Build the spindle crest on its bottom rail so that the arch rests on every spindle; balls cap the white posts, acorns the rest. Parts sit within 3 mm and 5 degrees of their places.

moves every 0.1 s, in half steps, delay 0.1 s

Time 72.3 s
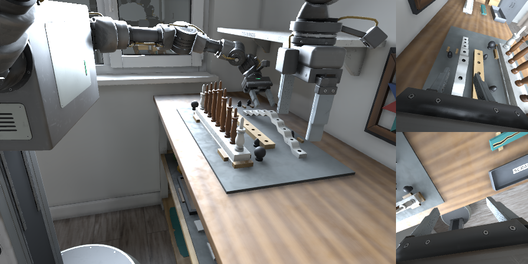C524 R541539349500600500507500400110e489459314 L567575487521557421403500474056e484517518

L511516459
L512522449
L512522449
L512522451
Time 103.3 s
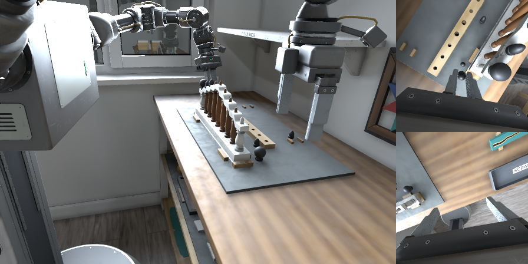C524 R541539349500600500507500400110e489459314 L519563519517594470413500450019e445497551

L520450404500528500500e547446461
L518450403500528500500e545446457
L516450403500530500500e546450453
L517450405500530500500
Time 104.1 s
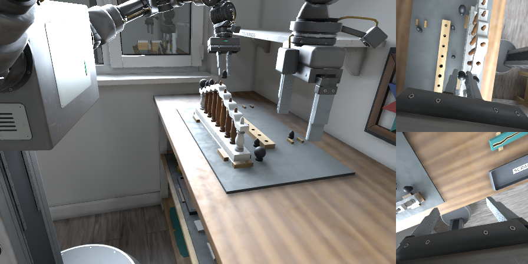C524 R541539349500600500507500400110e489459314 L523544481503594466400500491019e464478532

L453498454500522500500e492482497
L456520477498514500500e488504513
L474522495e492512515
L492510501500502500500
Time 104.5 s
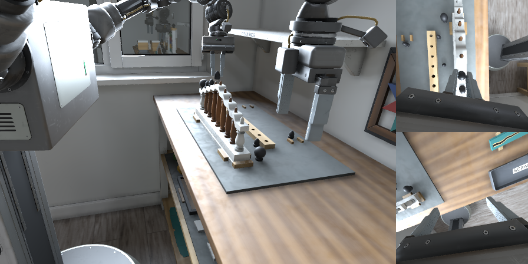C524 R540539349500600500507500400110e489459314 L516546476500594465400500500019e462477533

hold
hold
hold
hold
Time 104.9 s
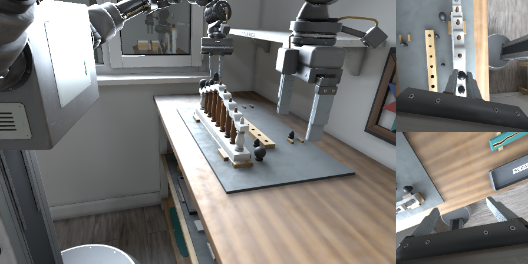C524 R541539349500600500507500400110e489459314 L516546476500594466400500500019e462477533

L500508502
L502518502
L502524500
L500522500
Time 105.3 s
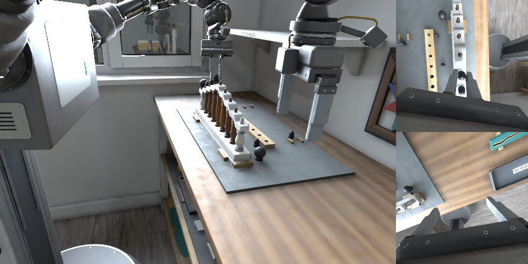C524 R541539349500600500507500400110e489459314 L517550476500594466400500500019e463478533

L500514500
hold
hold
hold
L500500500500500500510
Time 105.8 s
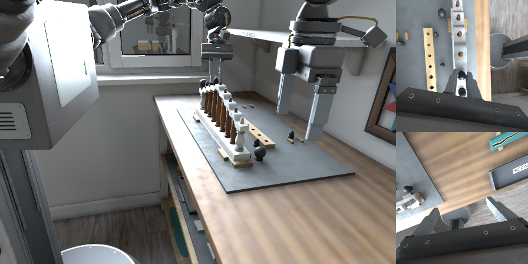C524 R541539349500600500507500400110e489459314 L517551476500594466400500500019e463479533

hold
hold
hold
L498482502
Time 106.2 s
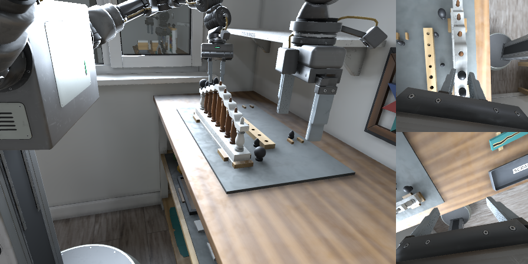C524 R541539349500600500507500400110e489459314 L517551476500594466400500500029e463479533

L500450504
L509430505
L526434505
L546470504
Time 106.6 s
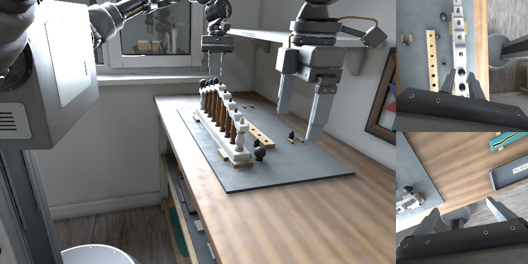C524 R540539349500600500507500400110e489459314 L519540477501594466400501500029e463474531

L566522502
L574564501500500502503e553526458
L568586502e553538462
L552594500
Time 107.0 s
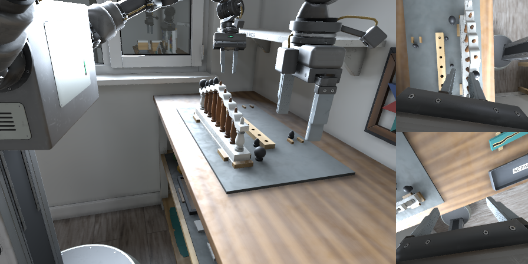C524 R541539349500600500507500400110e489459314 L533549478499594466400499500032e473477522

L532600500
L516606500
L508610501
L502602502
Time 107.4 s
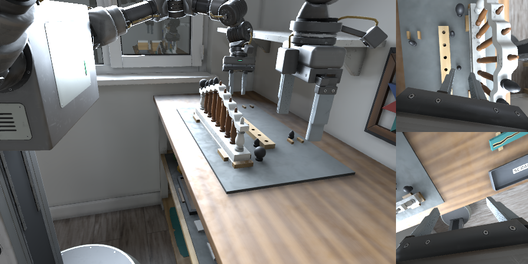C524 R541539349500600500507500400110e489459314 L537568478499594466400499501032e479490521

L500586500
L498560500
L498528500500500498500
hold
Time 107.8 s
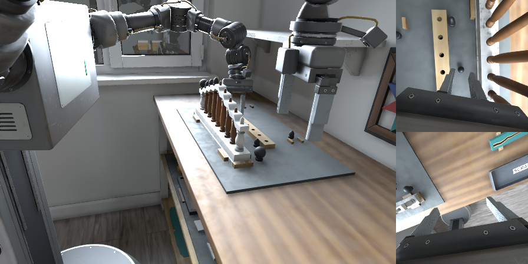C524 R541539349500600500507500400110e489459314 L537584478500594466400500500032e480498522

hold
hold
hold
L501520494e505504495
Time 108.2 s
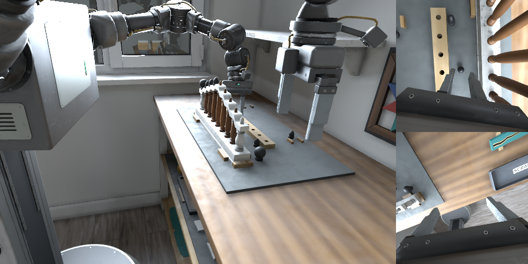C524 R541539349500600500507500400110e489459314 L537583478500594466400500500032e480498522

L501542492
L499554490
L499550492
L499532494
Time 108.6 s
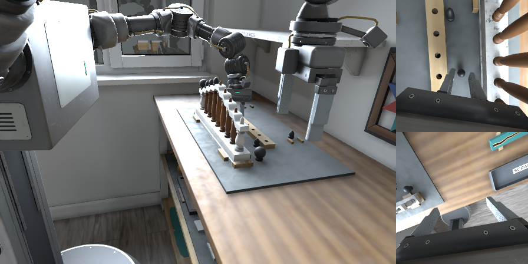C524 R541539349500600500507500400110e489459314 L537594476500594466400500500032e482503521

hold
hold
L500498500500500500468
hold
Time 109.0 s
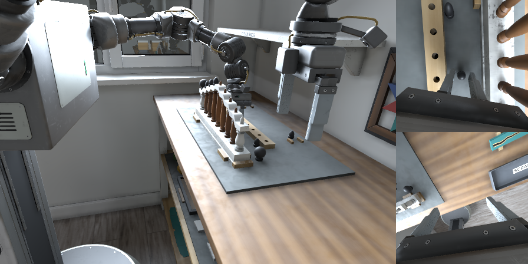C524 R541539349500600500507500400110e489459314 L537594476500594466400500500032e482504521

hold
hold
L500494500
L500466500
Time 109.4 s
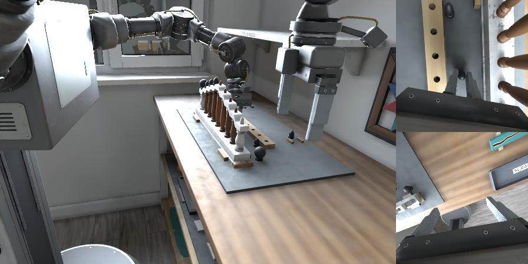C524 R541539349500600500507500400110e489459314 L537594476500594466400500500019e482504521

L500434500
L498408500
L497400496
L496398483e489436491
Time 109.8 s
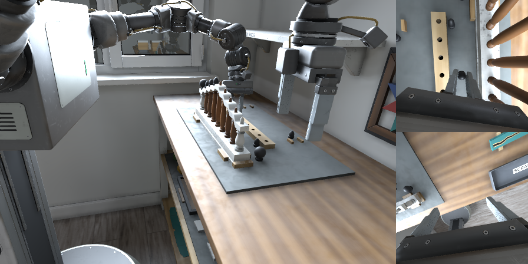C524 R541539349500600500507500400110e489459314 L537578476500594466400500500019e480495522

L494400469e492436483
L489406454
L487412444
L485416440
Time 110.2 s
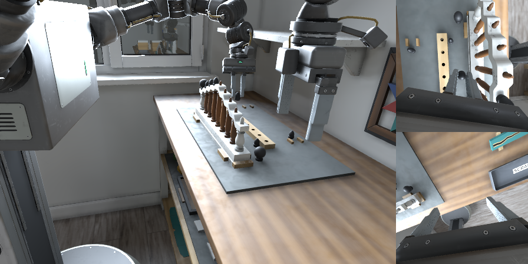C524 R541539349500600500507500400110e489459314 L535555465500594466400500500019e478482518

L479420439
L461434443
L443454451
L444488467e484490518
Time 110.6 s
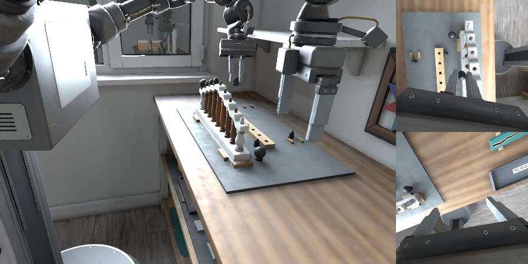C524 R541539349500600500507500400110e489459314 L528544455500594466400500500019e476475516

L458518485
L476522495
hold
hold
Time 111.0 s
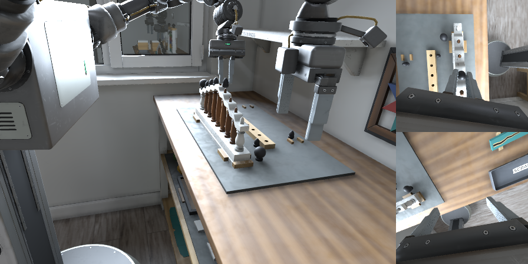C524 R541539349500600500507500400110e489459314 L522546453500594466400500500019e475476519

hold
L500508498
L500518496
L502524498
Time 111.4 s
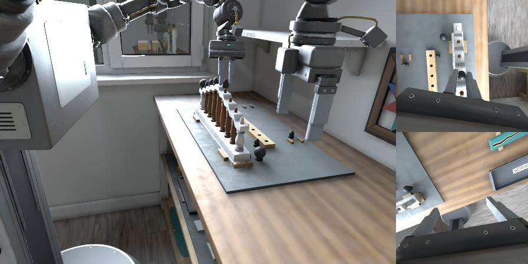C524 R541539349500600500507500400110e489459314 L523549452500594466400500500019e476477518

L502522500
L500514500
L498504500
hold
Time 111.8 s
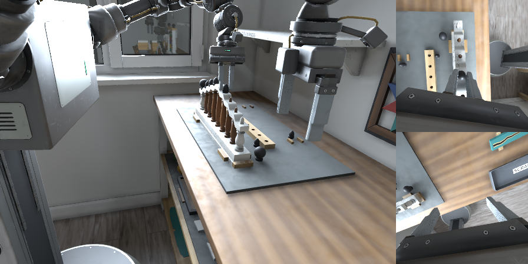C524 R540539349500600500507500400110e489459314 L523551452500594466400500500019e476479519

hold
L500502500500500500510
hold
hold
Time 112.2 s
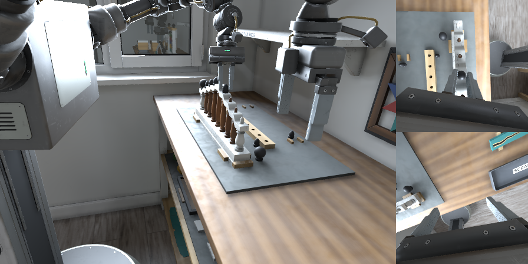C524 R541539349500600500507500400110e489459314 L523551453500594466400500500029e476479519

hold
L502492500
L505466505
L513440510500502500500
L542442519502514498500
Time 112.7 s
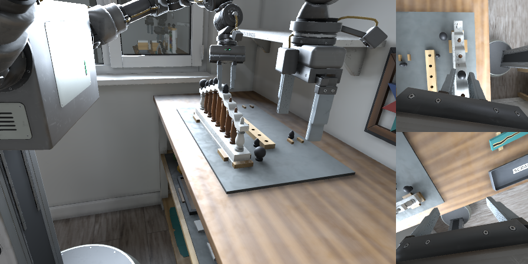C524 R541539349500600500507500400110e489459314 L524545454500594465400500501029e475476518

L569464528504526498500
L567492548506532497500
L544514566506534497503e510484463
L512532586506536497500
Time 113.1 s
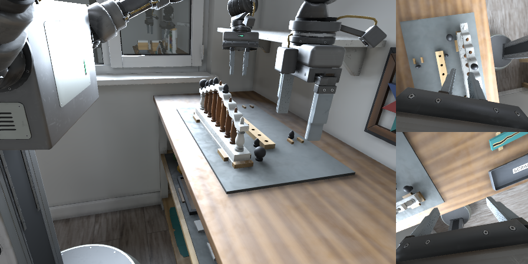C524 R541539349500600500507500400110e489459314 L535541461495595469402501519029e479471508

L489538595504534497500
L476544598504532497500
L472546597504532497500
L472546595506532497500
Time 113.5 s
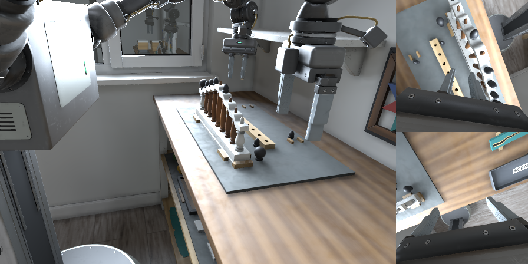C524 R541539349500600500507500400110e489459314 L532551483490596474410502544032e476472514

L472546595506532497500e483520540
L472546595506532497500e483520538
L472546597504530497500e485524539
L472548595504532497500e486526537
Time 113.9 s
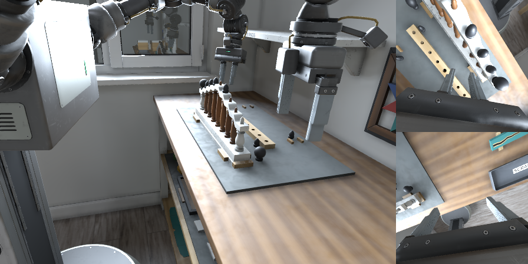C524 R541539349500600500507500400110e489459314 L526560503487597480423503564032e473476522

L475554590506532497500e488530533
L479568576506534497500e497542528
L483578558506534497500e501548524
L489582539506532497500e506554519
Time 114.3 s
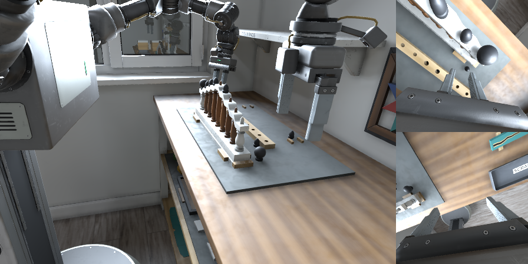C524 R541539349500600500507500400110e489459314 L521572517485598486438502578032e471485528

L496572518504526497500e509548511
L499544506502514498500
hold
hold
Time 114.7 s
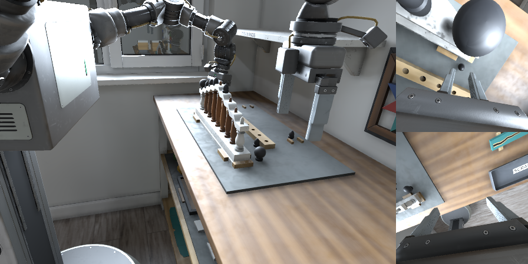C524 R541539349500600500507500400110e489459314 L520584521485598491450500587032e473491529

L498498498
L498502500
L498522500
L496542498e505540509
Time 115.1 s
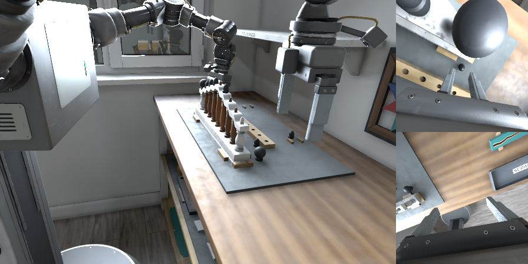C524 R541539349500600500507500400110e489459314 L520584521485599491450500587032e473492530

L496552498
L496550498
L498532500
hold
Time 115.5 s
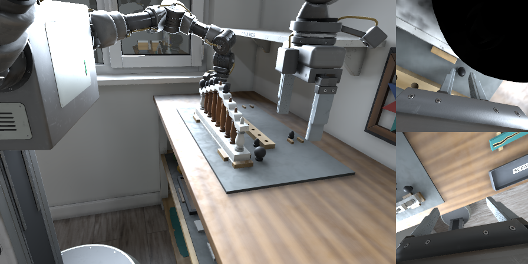C524 R541539349500600500507500400110e489459314 L519595521485598491450500587032e473500531

hold
L500498498500500500468
hold
L500500500
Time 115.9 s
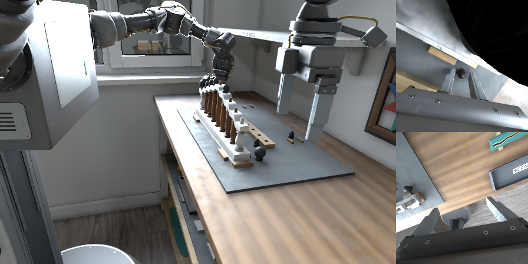C524 R541539349500600500507500400110e489459314 L519595521485598491450500587032e474500531

hold
hold
hold
L500494500
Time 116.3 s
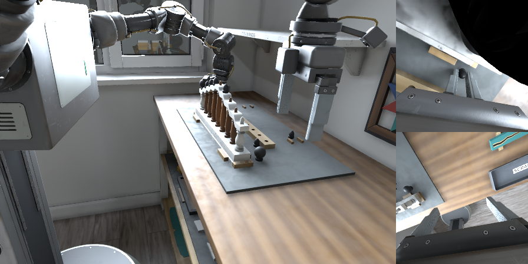C524 R541539349500600500507500400110e489459314 L519595521485598491450500587018e473500531

L500464500
L500428498
L498400496500504500500
L497390490500508500500
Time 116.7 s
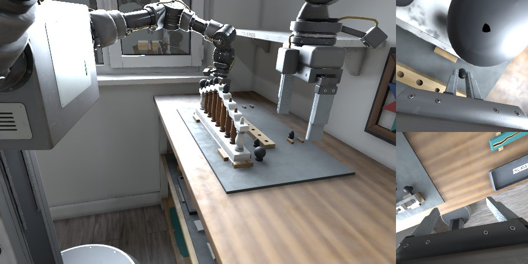C524 R541539349500600500507500400110e489459314 L519582521485599491451500587018e471492531

L498394468500510500500e492430479
L499408443500510502500e500426464
L499418421500510502500e505432456
L501426409500510500500e505438454
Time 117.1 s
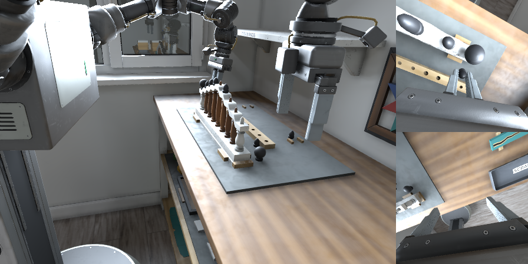C524 R541539349500600500507500400110e489459314 L519562510485599492457500590018e470478525

L499434407500510500500e506440448
L497434407500510500500
L497434407500508502500e505448442
L499434405500508502500e504444434
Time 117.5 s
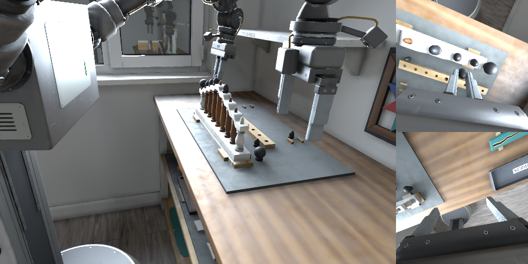C524 R541539349500600500507500400110e489459314 L519547489484599494464500593018e472466514

L499434405500510500500e504448432
L499438405498510500500e504458436
L498462413498510500500e511478445
L499490423500512500500
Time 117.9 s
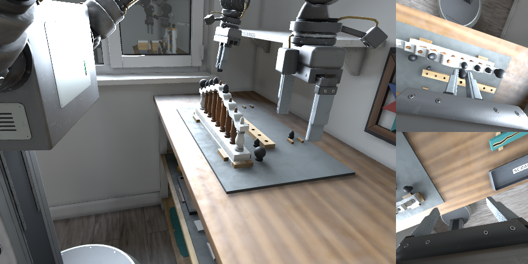C524 R540539349500600500507500400110e489459314 L520536470484599495471500596018e473457501

L499526456
L500546482498504500500
L500538500
hold
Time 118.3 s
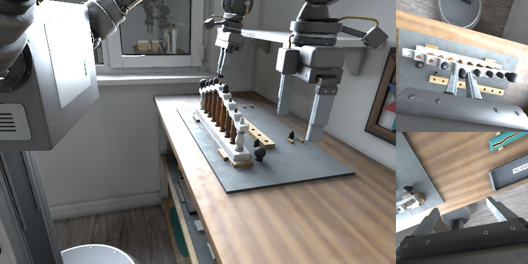C524 R541539349500600500507500400110e489459314 L520543465483599495474500597018e477461499

L500502502500500500500
hold
hold
L500508500
